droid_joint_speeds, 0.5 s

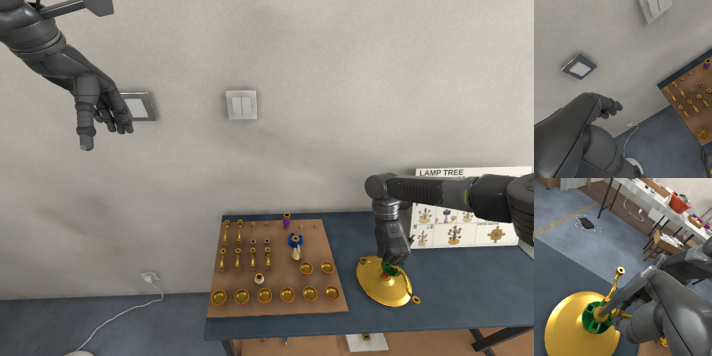R joints 90 45 -124 72 111 -94 -155, 390 -397 139, -1 -13 -99, -100 3 1, 0, tips 15 38 123, 16 58 124, 7 45 63, -10 43 56, -22 41 51. L joints 101 44 -58 94 83 -115 46, 445 242 541, -26 0 -97, -97 0 26, 96, tips 15 12 123, 21 -106 124, 4 -106 125, -13 -107 122, -28 -104 102. Torso joints 383. Base. Head -5 39. Camera 78 -7 726, 77 -6 -64, -8 -100 0

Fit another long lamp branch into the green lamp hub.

[-0.06, -0.02, 0.01, -0.06, 0.01, 0.03, 0.00, 1.00, 0.000, 0.000, 0.000, 0.000, 0.000, 0.000, 0.000, 0.000, 0.000, 0.000, 0.000, 0.000, 0.000, 0.000, 0.000, 0.00, 0.00, 0.00, 0.00, 0.00, 0.00, 0.00, 0.00, 0.000, 0.000, 0.000, 0.000, 0.000, 0.000, 0.000, 0.000, 0.000, 0.000, 0.000, 0.000, 0.000, 0.000, 0.000, 0.000, 0.000, 0.000, 0.000, 0.00, 0.00]
